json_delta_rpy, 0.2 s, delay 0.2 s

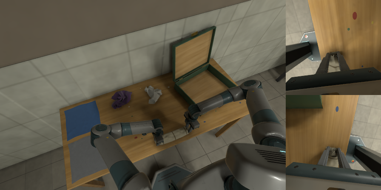R 412 -210 18, -12 0 -99, -99 1 12, 32. L 411 62 18, -12 0 -99, 99 0 -12, 32. Base. Camera 139 231 1168, 52 -16 -84, -36 -93 -4

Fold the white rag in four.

{"right": {"position": {"x": -0.2, "y": -8.5, "z": 1.2}, "rotation": {"roll": -0.1, "pitch": -1.1, "yaw": 0.0}, "grip": 0.35}, "left": {"position": {"x": -0.4, "y": 8.1, "z": 1.1}, "rotation": {"roll": -0.4, "pitch": -1.0, "yaw": 0.0}, "grip": 0.35}}
